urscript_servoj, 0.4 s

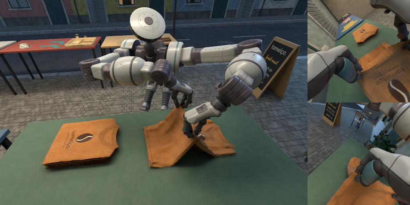R joints 133 5 -82 90 -65 66 150, 571 313 186, -1 0 -100, -41 91 0, 3, tips 21 41 153, 30 64 155, 7 64 155. L joints -13 117 49 89 136 -63 -53, 757 395 184, 0 1 -100, -42 91 1, 0, tips 21 -41 154, 31 -62 155, 7 -62 154. Torso joints 271. Base. Camera 1234 371 690, -76 -25 -60, -30 95 -2
servoj([2.3198, 0.0840, -1.4273, 1.5742, -1.1368, 1.1551, 2.6132]) # right
rq_move(249) # right
set_thumb([0.021, 0.041, 0.153]) # right
set_index([0.030, 0.064, 0.155]) # right
set_middle([0.007, 0.064, 0.155]) # right
servoj([-0.2220, 2.0476, 0.8601, 1.5598, 2.3737, -1.0922, -0.9322]) # left
rq_move(254) # left
set_thumb([0.021, -0.041, 0.154]) # left
set_index([0.031, -0.062, 0.155]) # left
set_middle([0.007, -0.062, 0.154]) # left
set_torso([0.271])
set_base([0.000, 0.000, 0.0000])

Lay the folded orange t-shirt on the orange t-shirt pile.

servoj([2.3477, 0.0774, -1.4048, 1.5581, -1.1155, 1.1807, 2.6136]) # right
rq_move(255) # right
set_thumb([0.025, 0.076, 0.139]) # right
set_index([0.028, 0.040, 0.144]) # right
set_middle([0.007, 0.052, 0.148]) # right
servoj([-0.1962, 2.0597, 0.8712, 1.5393, 2.3836, -1.1307, -0.9196]) # left
set_thumb([0.026, -0.079, 0.139]) # left
set_index([0.028, -0.039, 0.144]) # left
set_middle([0.007, -0.051, 0.148]) # left
